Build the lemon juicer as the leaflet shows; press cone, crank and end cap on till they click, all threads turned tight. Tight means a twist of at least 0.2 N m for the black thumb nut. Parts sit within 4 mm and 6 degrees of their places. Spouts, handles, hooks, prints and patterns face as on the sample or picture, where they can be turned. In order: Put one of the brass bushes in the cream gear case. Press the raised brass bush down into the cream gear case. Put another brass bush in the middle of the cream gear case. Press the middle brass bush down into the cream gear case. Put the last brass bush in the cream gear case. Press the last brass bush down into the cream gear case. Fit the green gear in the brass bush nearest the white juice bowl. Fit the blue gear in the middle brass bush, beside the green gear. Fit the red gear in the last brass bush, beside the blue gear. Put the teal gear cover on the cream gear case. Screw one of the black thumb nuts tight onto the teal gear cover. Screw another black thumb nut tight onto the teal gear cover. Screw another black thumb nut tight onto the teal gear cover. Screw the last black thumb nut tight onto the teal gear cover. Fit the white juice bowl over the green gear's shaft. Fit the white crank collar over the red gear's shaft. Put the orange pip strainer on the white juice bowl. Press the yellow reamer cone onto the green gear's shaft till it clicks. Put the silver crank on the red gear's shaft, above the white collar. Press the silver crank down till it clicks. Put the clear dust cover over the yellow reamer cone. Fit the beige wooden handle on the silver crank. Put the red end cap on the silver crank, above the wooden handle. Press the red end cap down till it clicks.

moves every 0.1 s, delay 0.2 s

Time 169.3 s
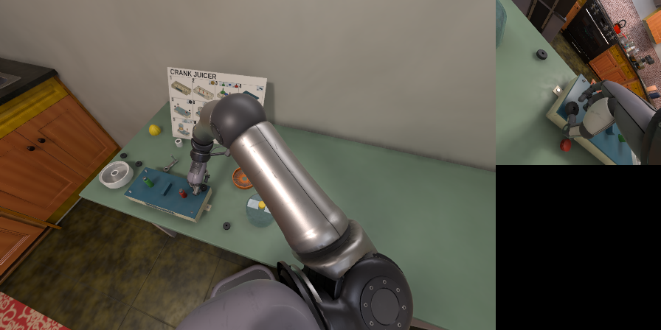C555 R461643326499600499467499406019t514518591i514561591m505537562r492534556e498550305 E478555

hold
hold
R500500499
hold
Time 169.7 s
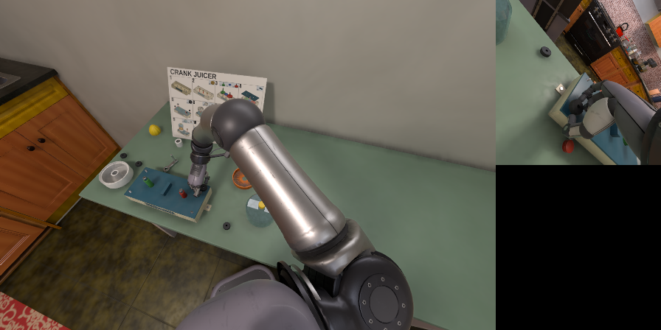C555 R461646326499600500468500405019t514518591i514561591m505537562r492534556e498552306 E478555

hold
R500499499
Rt500505500i500495500
hold
Ri500495500
hold
Rt500504498i501494497m500500499r500500499
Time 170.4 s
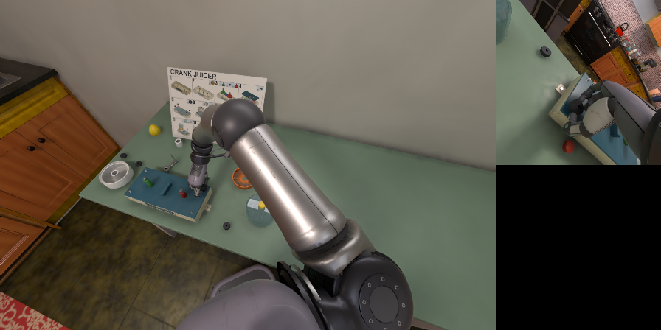C555 R461646325499600500468500405013t514522591i514557592m505537562r492534556e498552306 E478555

Rt502514494i503485492m500500497r500500497
Rt503522488i505479486
Rt503522488i505478486m500500497
Rt503524487i505476485m500500497r500500498
Rr500500498
Rm500500497r500500498
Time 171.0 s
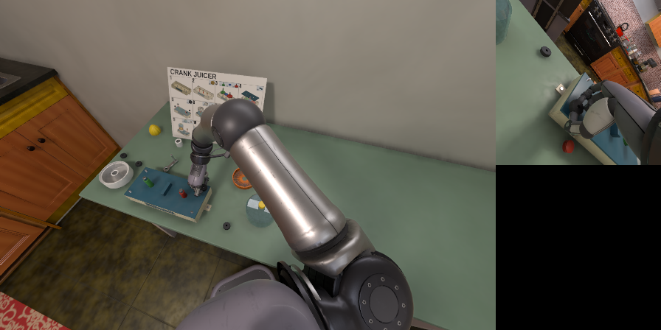C555 R461646326499600500468500405011t514523590i514556591m505537558r492534553e498552306 E478555

Rt503524486r500500498
R500500499500502500500
R500500499500509500500m500500498r500500498
R500500499500517500500
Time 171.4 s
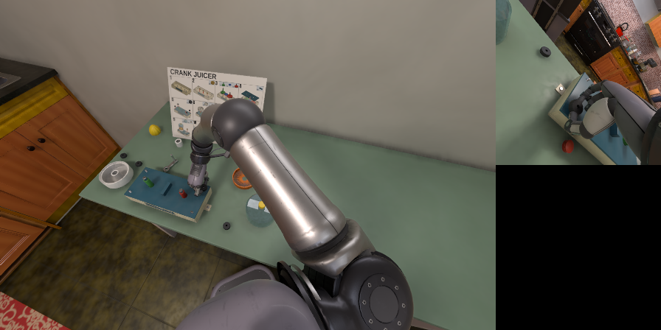C555 R461646326499600500467500405011t514523591i515556592m505537555r492534550e498552306 E478555

R500500499500522500500
R500500500500523500500m500501499r500501499
R500500500500524500500
R499500500500524500500
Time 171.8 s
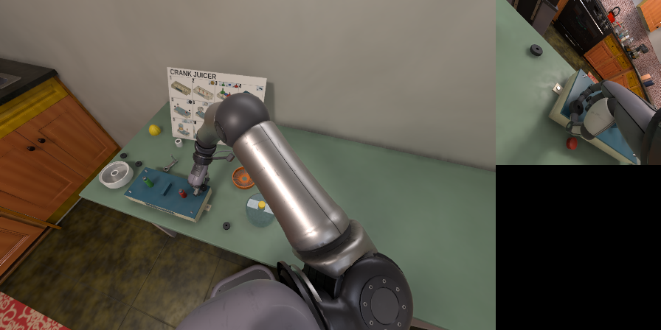C555 R461646326499600500448500415011t510523591i516556592m505537554r492534548e500548306 E478555

R500500500500524500500t509524485r500501499e512489502
R500500500500523500500
R500500500500524500500
R500500500500522500500
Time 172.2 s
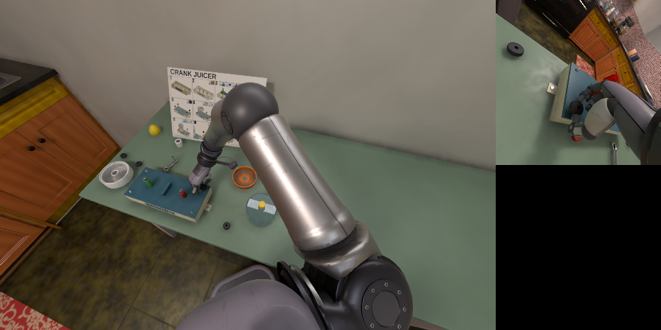C555 R461645326499600500426499432011t507523591i516555592m505538553r492535547e504544307 E478555

R500500500500518500500
R500500500500513500500t514524485m500500499
R499500500500496500500
hold
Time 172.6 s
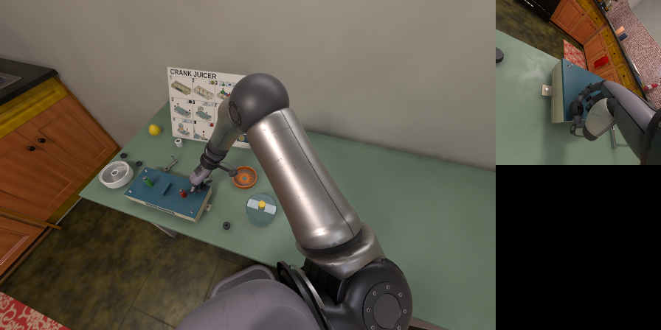C555 R461645326499600500414499450010t505524591i517555592m505538553r492536547e506541307 E478555

Rt515524484i503477484
hold
hold
R500500500500493500500t509515493i501485492
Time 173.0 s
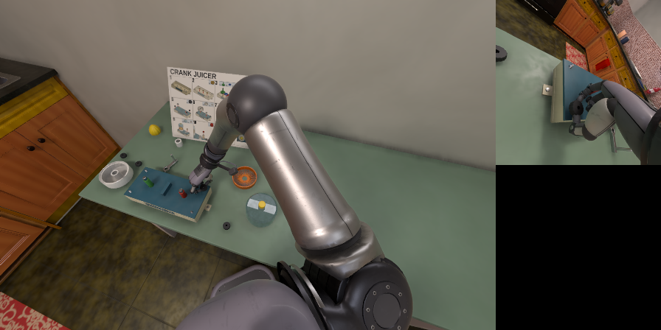C555 R461645326499600500418499443010t507524591i516555592m505538552r492536547e505542307 E478555

R500500500500487500500t501502500i500498500
R500500500500487500500t499499500i500501500
R500500499t498497500i500503500
R500498499t499496500i500504500
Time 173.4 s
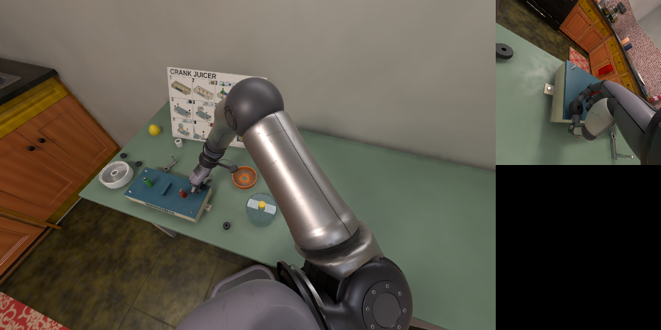C555 R461645326499600500425499434011t507523591i516556592m505538552r492536547e504544306 E478555

R500496498t501493500i500507500m500499502r500499502
R503489494500504500500t504494500i498506500m500499505r500499504
R506485489500509500500t506496499i498504499r500499505
R513487480501515500500i498501499m500500505r500499505e519473495
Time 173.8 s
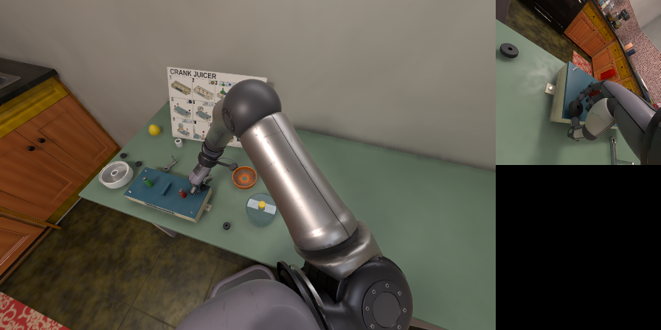C555 R462644325499600499425499433021t507516591i516563592m505537554r492535549e504543306 E478555

R519495471500519500500t504500499m500500505r500499504e527474498
R524501465500521500500t502500500m500500505e534479502
R525505464500522500500e543486508
R525507464500522499500r500500501e554497515
